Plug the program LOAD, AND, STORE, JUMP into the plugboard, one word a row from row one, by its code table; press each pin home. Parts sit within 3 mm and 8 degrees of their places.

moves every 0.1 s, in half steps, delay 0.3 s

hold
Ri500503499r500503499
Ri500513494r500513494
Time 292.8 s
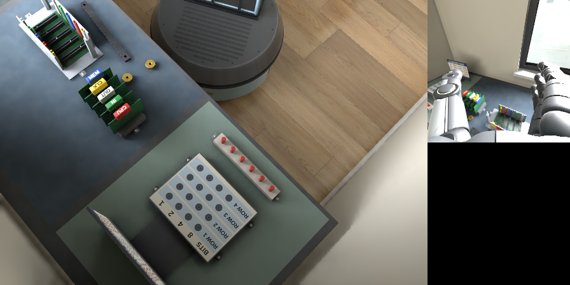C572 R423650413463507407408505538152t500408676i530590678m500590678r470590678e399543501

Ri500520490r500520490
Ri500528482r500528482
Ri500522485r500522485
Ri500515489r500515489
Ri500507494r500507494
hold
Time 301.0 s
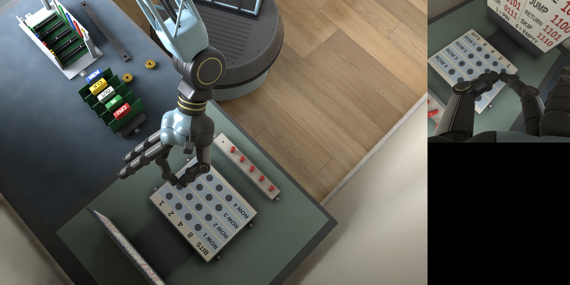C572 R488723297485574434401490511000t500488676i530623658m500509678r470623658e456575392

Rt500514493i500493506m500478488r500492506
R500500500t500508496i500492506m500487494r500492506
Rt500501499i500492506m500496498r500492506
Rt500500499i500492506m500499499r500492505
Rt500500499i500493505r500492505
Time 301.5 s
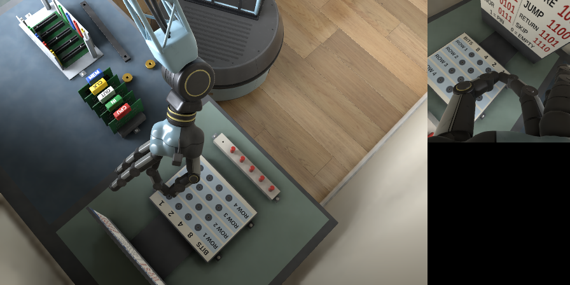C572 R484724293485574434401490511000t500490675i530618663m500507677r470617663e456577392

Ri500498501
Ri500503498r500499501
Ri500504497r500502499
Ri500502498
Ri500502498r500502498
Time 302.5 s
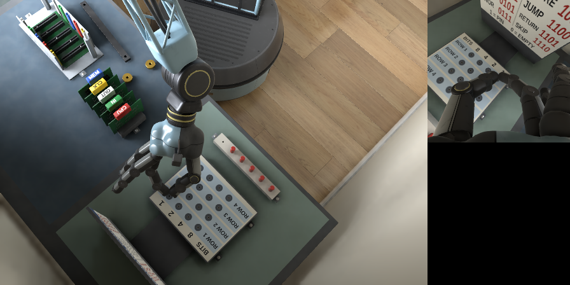C572 R484724293485574434401490511000t500488675i530612667m500508677r470610668e456577392

hold
Rt500502499
Rm500497499
hold
hold
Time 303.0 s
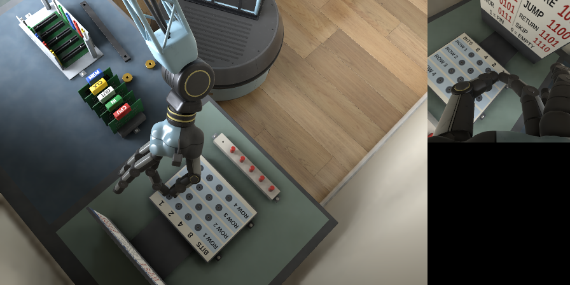C572 R484724293485574434401490511000t500488675i530610668m500508677r470610668e456577392

hold
hold
hold
hold
hold
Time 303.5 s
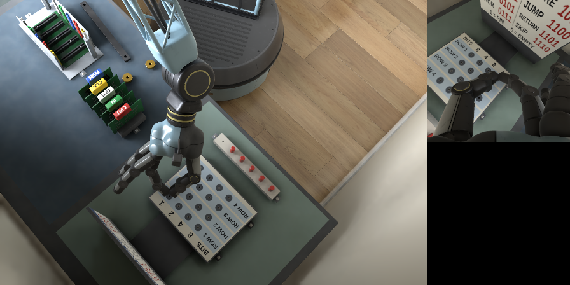C572 R484724293485574434401490511000t500488675i530610668m500508677r470610668e456577392

hold
hold
hold
hold
hold
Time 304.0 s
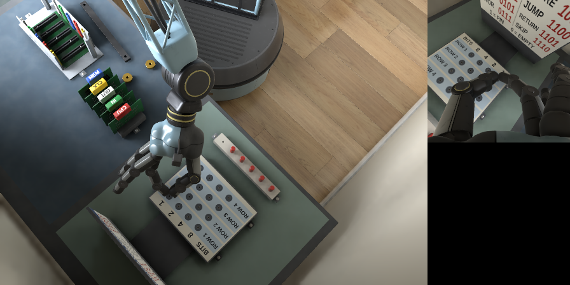C572 R484724293485574434401490511000t500488675i530610668m500508677r470610668e456577392

hold
hold
hold
hold
R513492510
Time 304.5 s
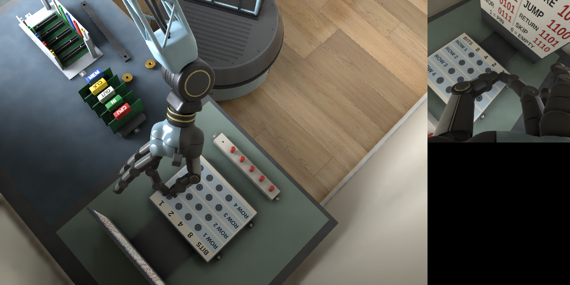C572 R484724293485574434401490511000t500488675i530610668m500508677r470610668e456577392

R529486524t500499500i500504498m500501500r500503498
R552488541t500491501i500509494m500509501r500509493
R567496551t500486501i500512491m500516501r500513490
R580502562i500511491r500512491
R586502567i500507494
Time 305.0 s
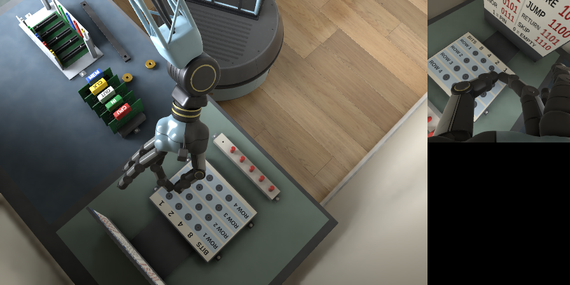C572 R488723296485574434401490511000t500487675i530612667m500509678r470612667e457576392

R590500568
R588502567t500499500m500501500
R582506562
R572514556500498500500t500501500m500499500
R551522538r500502498
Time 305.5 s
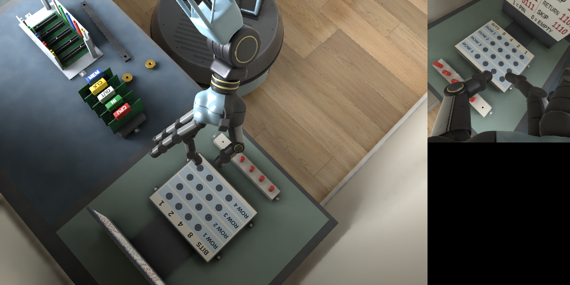C572 R509722312485574434401490511026t500474676i530624657m500524679r470623658e462575389

R528530521
R509522509
hold
hold
hold
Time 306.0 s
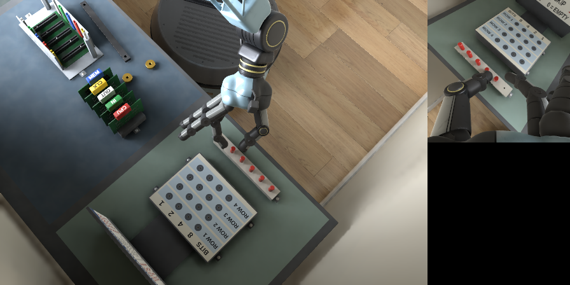C572 R522727323485574434401490511025t500475676i530624657m500523678r470623659e468580386

R499510497
R499520497
R500528500
R500530500t500502500m500497500r500502498
R500524500t500505500m500494500
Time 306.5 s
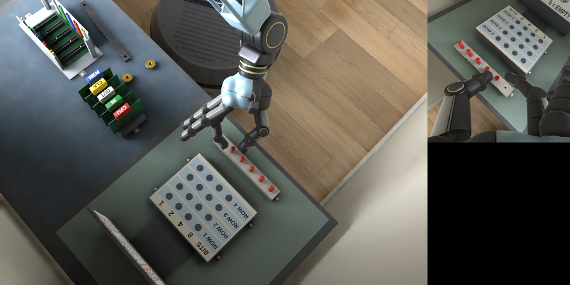C572 R522729323485574434401490510025t500475676i530624657m500523678r470623659e469582385

R500516500t500505500
Rt500505500m500494500
Rt500505500m500494500
Rt500505500m500494500
Rt500505500m500494499
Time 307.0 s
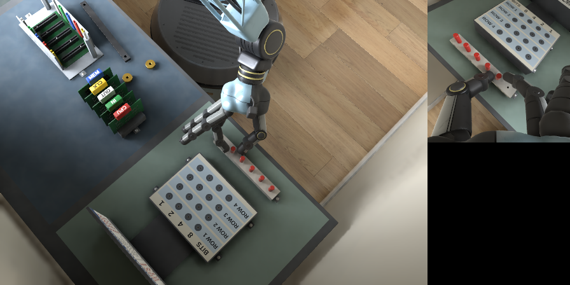C572 R523735323486574434401490510016t500479676i530624657m500518679r470622659e470587385

Rt500503499m500493497
Rt500510496i500494505m500483492r500499500
R499498502t500516492i500493506m500473486r500495504e495500502
R499482502t500518491i500493506m500472485r500492506
R496464498t500519491i500492506m500471485r500494505
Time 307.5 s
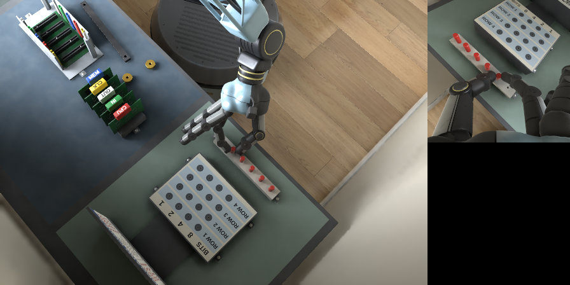C572 R522735323486574434401490510007t500483676i530624658m500513678r470621660e470587385

R482448486t500518492i500492506r500496503
R466446474i500492506r500498501
R441458454i500492505
R426476441502498501500i500492505r500498501
R415492434502496501500i500492505r500495503
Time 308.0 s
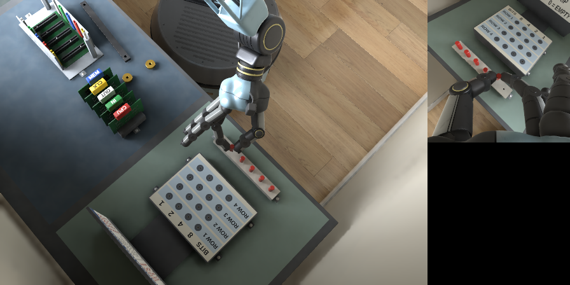C572 R519726320485574434401490510005t500484675i530612667m500513678r470610669e467579386

R415496434500496500500i500492504r500494503
R415500436e461504520
R416500437500498500500i500496502r500496502e469508515
R421502441500498500500i500496502r500495503e477504512
R432502446
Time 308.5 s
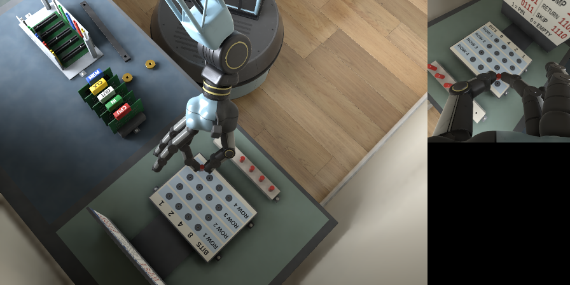C572 R501723306487574434401489508005t500484675i530601674m500513678r470603672e461574390

R453514464500498500500
R472520479
R490516493
R496506498
hold
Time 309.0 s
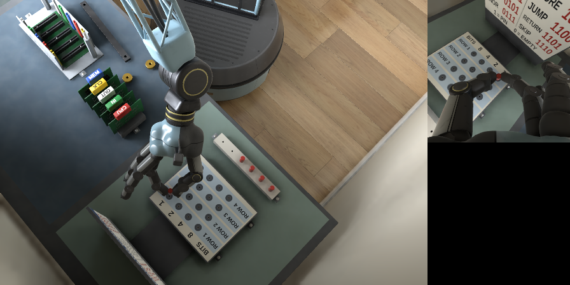C572 R484725293488574434401490506005t500484675i530596676m500513678r470598675e456577392

hold
R501506503
R501512503
R501516503
R500516500
R500510500
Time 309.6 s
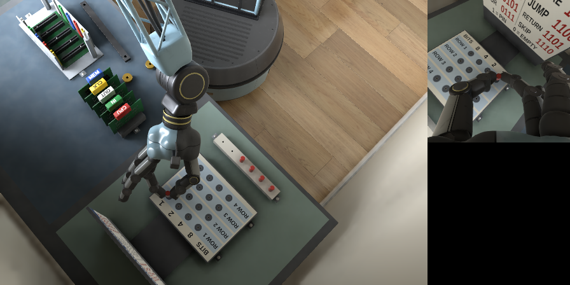C572 R483727293488574434401489507005t500484675i530596676m500513678r470598676e456580392

R500506500
hold
hold
R500510500t500521490m500466481r500501499
R500518500t500531482i500500499m500452467
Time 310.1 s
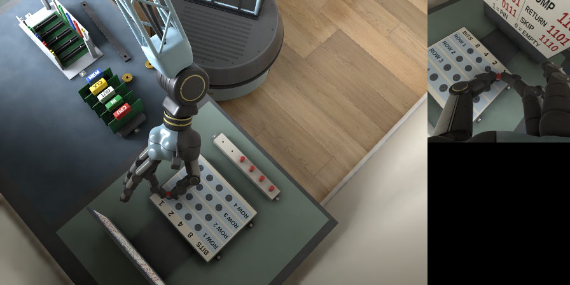C572 R484729293488574434401489506005t500484675i530596676m500513678r470598676e456582392

R499522502t500533481m500451465
R499522502i500499500r500498500
R499526502m500450465r500497501
R500524500
R499514502
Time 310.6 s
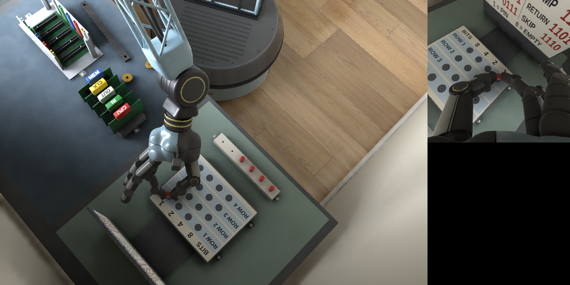C572 R484731292488574434401489507004t500485674i530595676m500513678r470598675e456583392

R499508502
R499502502
R499496502
hold
hold
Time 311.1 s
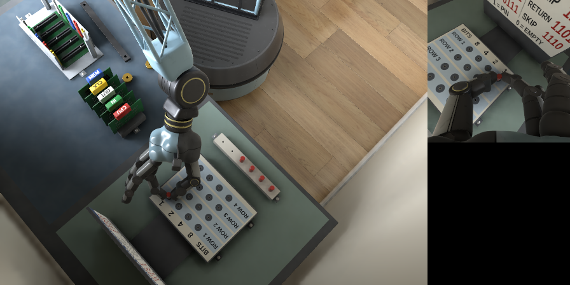C572 R484732292488574434401489507004t500486674i530595676m500513678r470596676e456585392

R499498502t500525488m500460476r500499500
R499500502t500509497m500485494
Rt500499500m500500501r500501500
R499498502m500501500r500501500
R500482500t500500499
R504462502t500500499m500500499
R523452512t500498499m500502499
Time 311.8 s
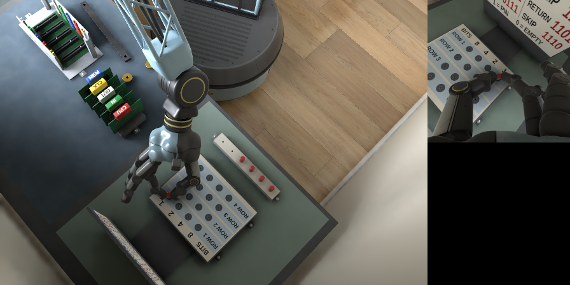C572 R484732293488574434401489507007t500484675i530595676m500514679r470595676e456584392

R548460525t500493500i500510495m500508499r500509495
R575478538t500492501i500517491m500508500r500517491
R589492546i500517491r500520488
R597500552t500497501i500516489r500517488
R596502551t500498501i500514490r500512491
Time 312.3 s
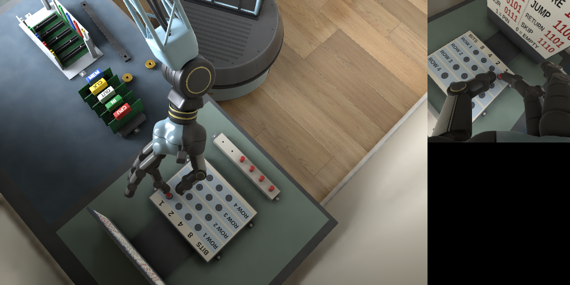C572 R488724295488574434401489506012t500481674i530596675m500517678r470597675e457576392

R596502551i500511491r500509493
R594502550i500507494
R588506548i500502498r500502498e536518483
R577514543i500505496
R553524528i500505496
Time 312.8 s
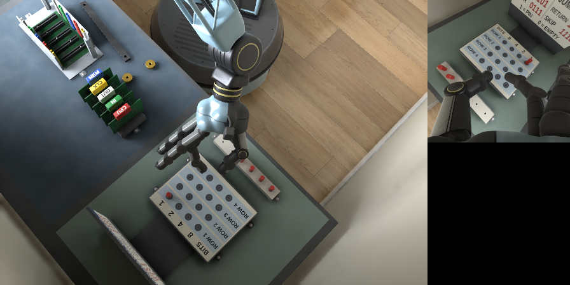C572 R511723308488574434401489507024t500475676i530622659m500523678r470622659e465575387

R527530514r500503497
R509522504
hold
hold
hold
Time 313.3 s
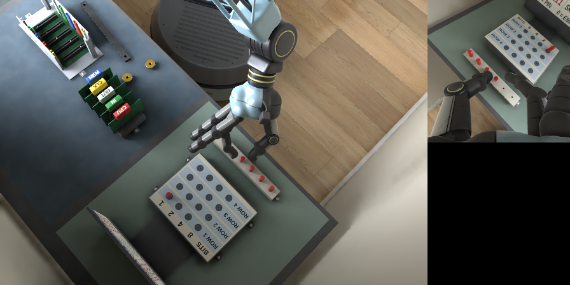C572 R528727316488574434401489507024t500475676i530624658m500523678r470622660e473581384

R498510499
R498518499
R500528500
R500528500t500501500m500499500r500503497
R500524500t500505500m500495500
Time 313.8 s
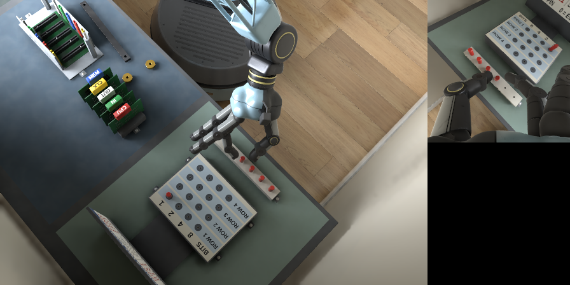C572 R528728316488574434401489507024t500475676i530623658m500523678r470622659e474582383

R500514500
R500506500t500505500m500495500r500503497
Rt500505500m500495500
Rt500505500m500495500
Rt500505500m500495500
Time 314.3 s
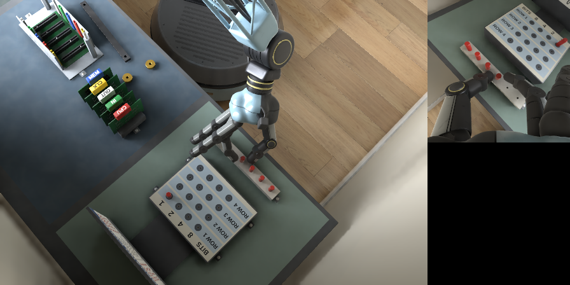C572 R528735316488574434401489507017t500479676i530623658m500519678r470622660e474588383

Rt500502500m500499500
Rt500506498i500499500m500490496r500502498
R500496500t500512494i500496503m500479490r500499501
R500480500t500518491i500493506m500471485r500495504
R496462498i500493505m500473486r500493506
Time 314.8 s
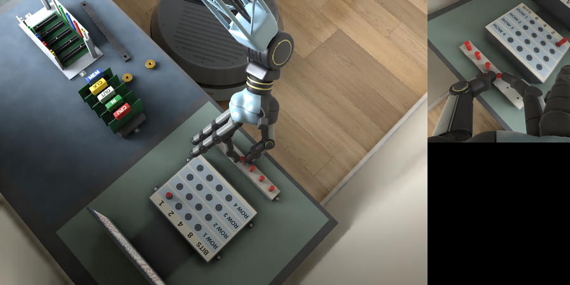C572 R528735317488574434401489507009t500483676i530623658m500515679r470621660e474588383

R480446485t500518492i500495504m500473486r500492506
R458444471i500495504r500493505
R434458451500502500500i500493504r500495503
R419478440500504500500i500496502
R414494433i500497502r500501499
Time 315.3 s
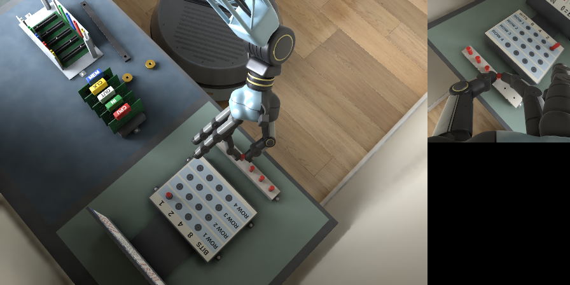C572 R527728316488574434401489506005t500484675i530613667m500513677r470614666e473582384

R412498433500504500500i500494503
R417500439
R425504447i500496502
R447514461500502500500i500496502
R470522478i500495502
